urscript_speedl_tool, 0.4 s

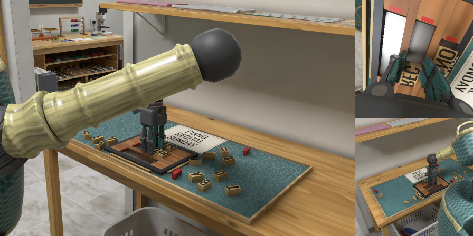R -66 556 1249, 0 100 -1, 64 1 76, 41. Camera 601, 1 34 94, 100 -4 0

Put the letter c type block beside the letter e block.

speedl(in_tool([-0.002, -0.001, -0.002, -0.01, 0.00, 0.00]), a=5)
rq_move(139)
